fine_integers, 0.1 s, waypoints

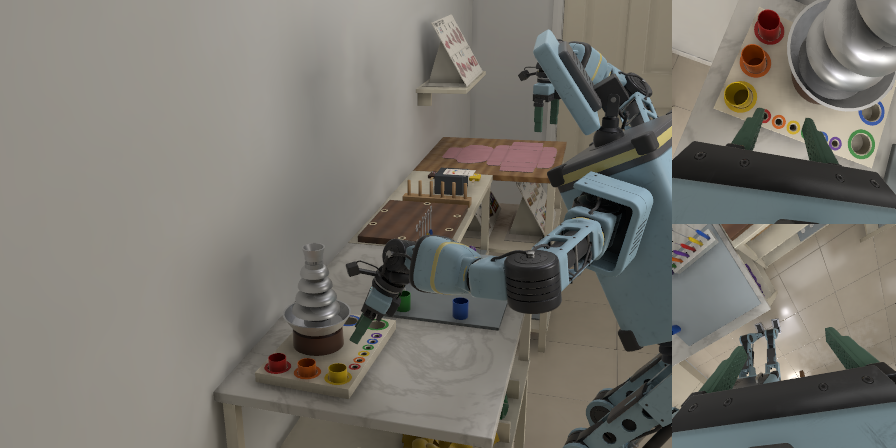R 386 -302 1197, 0 1 -100, 0 -100 -1, 110. L 461 572 898, 45 21 -87, 40 -92 -1, 54. Base. Camera -383 1779 1676, 56 -76 -34, -81 -58 -4
38635,-30150,119663,-31360,-10,26,11000,46132,57248,89831,-28702,-5976,-7535,5395,0,0,0

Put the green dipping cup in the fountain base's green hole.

38658,-30125,119635,-31423,-1,-17,11000,47394,49589,90166,-28842,-5745,-7569,5395,10,9,4
